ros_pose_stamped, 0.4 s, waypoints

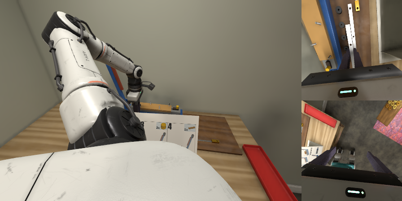R 435 -72 460, 0 0 -100, 0 -100 0, 128. L 119 680 95, 0 0 -100, -35 -94 0, 14. Base. Head 80 32. Camera 86 88 566, 15 83 -53, 98 -18 0
right_pose: {position: {x: 0.4347, y: -0.0716, z: 0.4601}, orientation: {x: -1.000, y: 0.000, z: 0.001, w: 0.000}}
right_gripper: {position: 0.1280}
left_pose: {position: {x: 0.1195, y: 0.6803, z: 0.0953}, orientation: {x: -0.984, y: 0.179, z: -0.002, w: 0.002}}
left_gripper: {position: 0.0140}
base: {forward: 0.0000, left: 0.0000, turn_left: 0.000}
head: {pan: 1.389, tilt: 0.560}

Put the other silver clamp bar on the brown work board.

right_pose: {position: {x: 0.4347, y: -0.0720, z: 0.4601}, orientation: {x: -1.000, y: 0.000, z: 0.000, w: 0.000}}
left_pose: {position: {x: 0.0603, y: 0.6518, z: 0.0409}, orientation: {x: -0.984, y: 0.179, z: 0.000, w: 0.000}}
left_gripper: {position: 0.0000}
base: {forward: -0.0001, left: -0.0001, turn_left: 0.000}
